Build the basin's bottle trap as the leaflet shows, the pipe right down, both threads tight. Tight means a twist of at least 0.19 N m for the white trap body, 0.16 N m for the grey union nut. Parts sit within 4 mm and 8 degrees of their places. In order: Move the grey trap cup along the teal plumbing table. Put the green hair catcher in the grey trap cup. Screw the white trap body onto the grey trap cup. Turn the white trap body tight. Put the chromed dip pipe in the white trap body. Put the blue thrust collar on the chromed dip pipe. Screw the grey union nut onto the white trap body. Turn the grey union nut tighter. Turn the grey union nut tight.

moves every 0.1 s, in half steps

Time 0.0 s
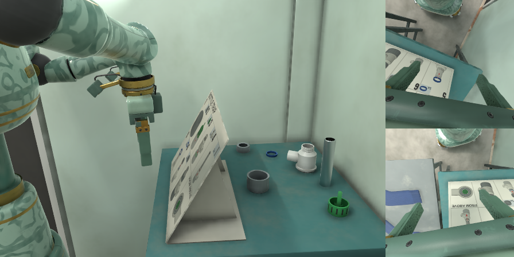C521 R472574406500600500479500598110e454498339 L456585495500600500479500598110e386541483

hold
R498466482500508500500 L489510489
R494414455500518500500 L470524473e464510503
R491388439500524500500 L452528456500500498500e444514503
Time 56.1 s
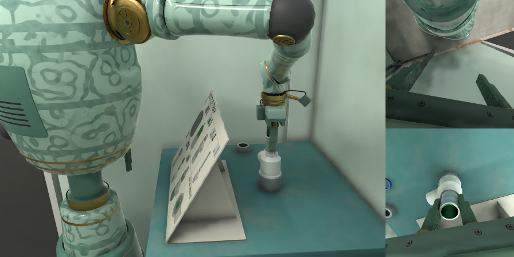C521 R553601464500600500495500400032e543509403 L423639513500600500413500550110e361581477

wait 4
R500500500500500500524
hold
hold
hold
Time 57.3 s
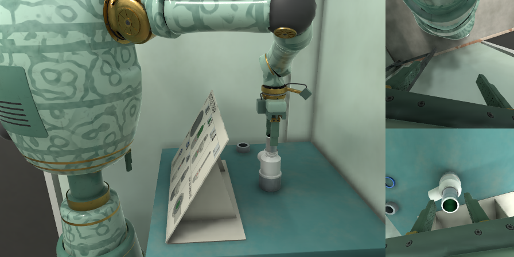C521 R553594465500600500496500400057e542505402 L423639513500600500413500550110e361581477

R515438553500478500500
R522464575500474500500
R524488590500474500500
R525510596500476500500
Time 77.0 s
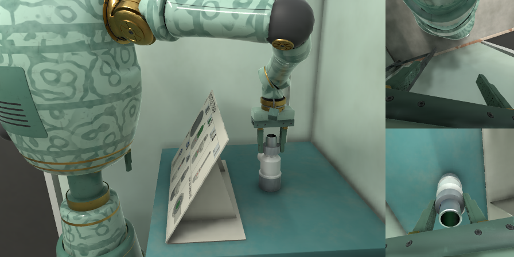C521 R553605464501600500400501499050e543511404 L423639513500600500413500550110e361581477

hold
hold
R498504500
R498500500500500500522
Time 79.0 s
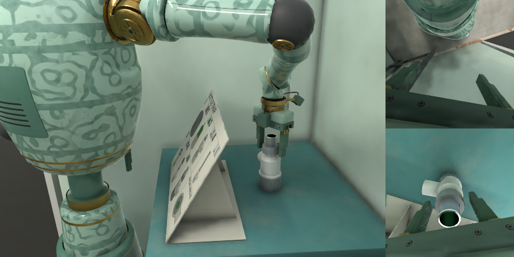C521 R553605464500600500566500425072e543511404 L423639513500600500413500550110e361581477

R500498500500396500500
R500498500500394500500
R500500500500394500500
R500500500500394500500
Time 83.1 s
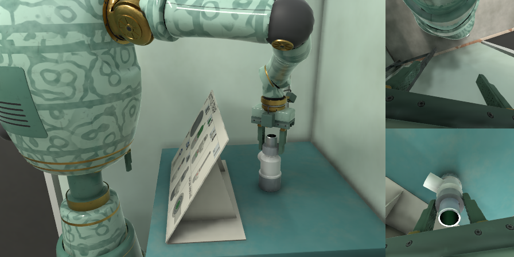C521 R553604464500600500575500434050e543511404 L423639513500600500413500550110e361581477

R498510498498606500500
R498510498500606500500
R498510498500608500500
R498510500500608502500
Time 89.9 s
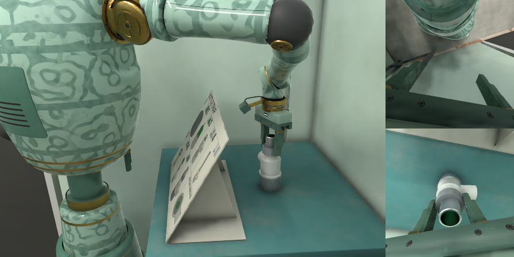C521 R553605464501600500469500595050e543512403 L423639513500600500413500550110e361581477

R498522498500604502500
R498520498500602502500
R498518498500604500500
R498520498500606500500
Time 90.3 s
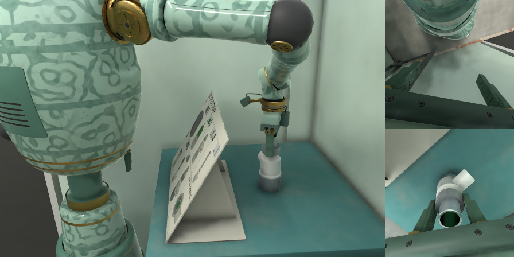C521 R553605464501600500546499589050e543512404 L423639513500600500413500550110e361581477

R500522498500604502500
R498522498500604502500
R498520498500604500500
R498520498498604500500
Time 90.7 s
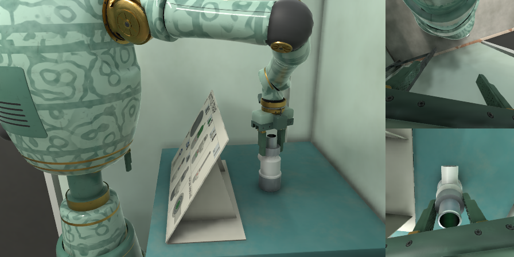C521 R553606464501600501596499530050e543512404 L423639513500600500413500550110e361581477

R498520498498606502500
R498520498500604502500
R498522498500604500500
R498522498498604500500
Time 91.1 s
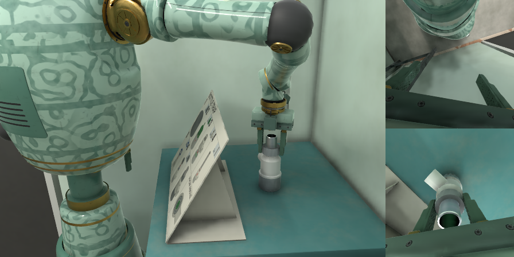C521 R553606464500600500592500461050e543513404 L423639513500600500413500550110e361581477

R498520498498604502500
R498520498500604502500
R498522498500606502500
R498522498498604502500
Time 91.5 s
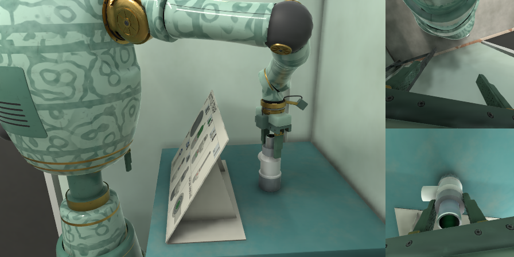C521 R553606464501600500537500407050e543513404 L423639513500600500413500550110e361581477

R498520498498604502500
R498522498500604502500
R498522498500606500500
R498522498500604502500
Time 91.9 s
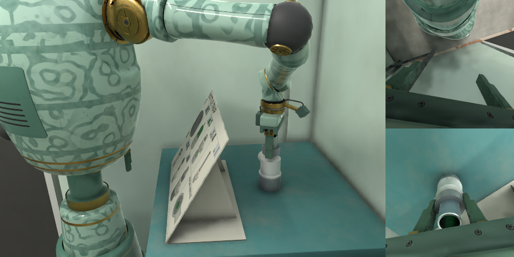C521 R553606464501600500450501413050e543514404 L423639513500600500413500550110e361581477

R498522498500596502500
R498522498500580502500
R498522498500562502500
R498522498500546502500
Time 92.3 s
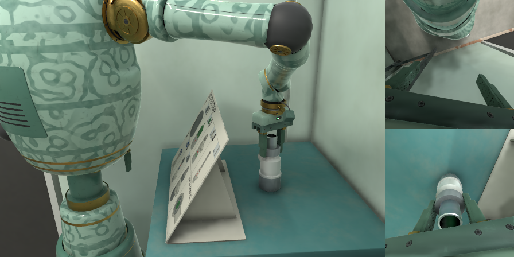C521 R553607464500600500409500458050e543514404 L423639513500600500413500550110e361581477

R498522498500538502500
R498522498500532502500
R498522498500528502500
R498522498500528502500
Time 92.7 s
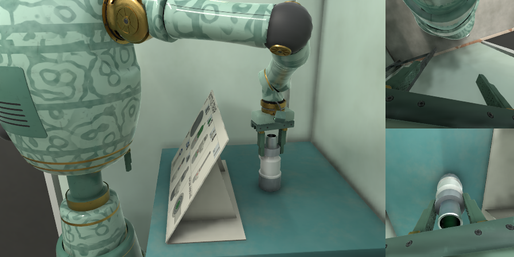C521 R553607465500600500402500478050e543514404 L423639513500600500413500550110e361581477

R498522498500526502500
R498522498500518502500
R499524496500512502500
R502502500500498500500
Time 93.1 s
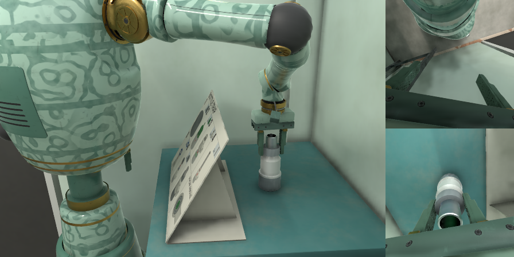C521 R553607465500600501400500494050e543514404 L423639513500600500413500550110e361581477

hold
hold
R500502500
hold
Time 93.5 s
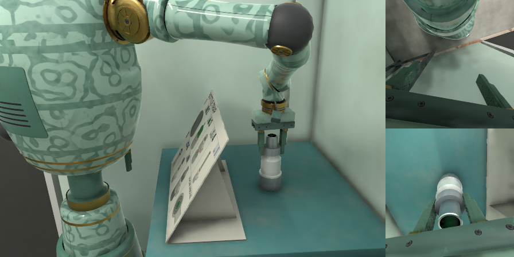C521 R554606465501600500400501491050e543514404 L423639513500600500413500550110e361581477

R500502500500500500522
hold
hold
hold
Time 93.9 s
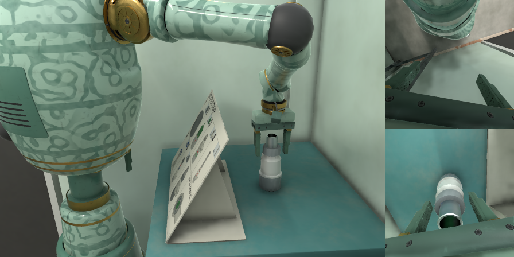C521 R554607465500600500400501491072e543514404 L423639513500600500413500550110e361581477

R500492500
R500464500500500502500
R500436500500500502538
R498416500
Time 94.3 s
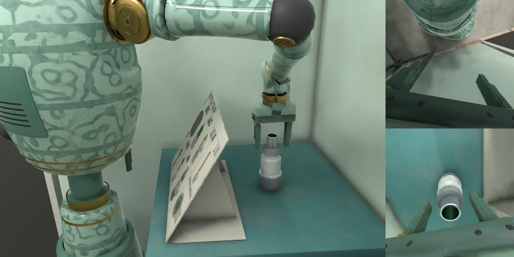C521 R554599465500600500400500491089e543508403 L423639513500600500413500550110e361581477

R498406500
R500404500
R502410500
R500428500
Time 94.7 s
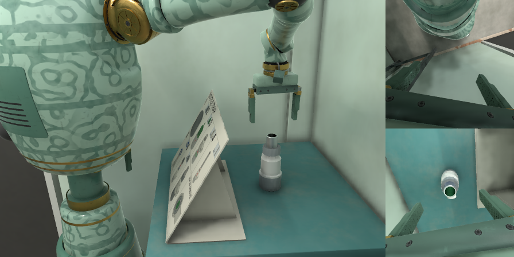C521 R554578465500600500400500491110e540492400 L423639513500600500413500550110e361581477

R500452500
R500476500
hold
hold
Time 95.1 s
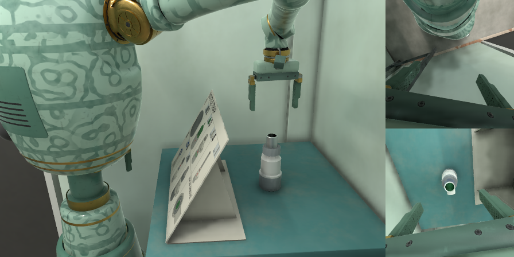C521 R554572465500600500400500491110e539489400 L423639513500600500413500550110e361581477

hold
hold
hold
hold
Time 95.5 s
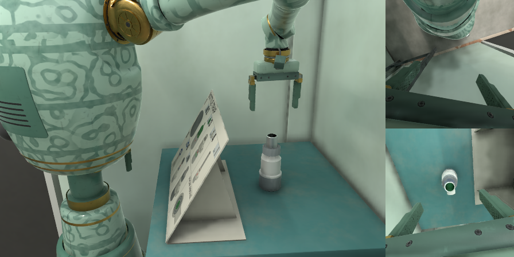C521 R554572465500600500400500491110e539489400 L423639513500600500413500550110e361581477

hold
hold
hold
hold
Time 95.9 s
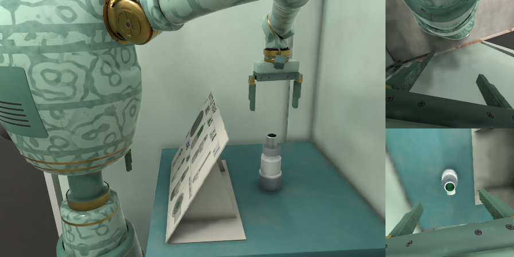C521 R554572465500600500400500491110e539489400 L423639513500600500413500550110e361581477

done
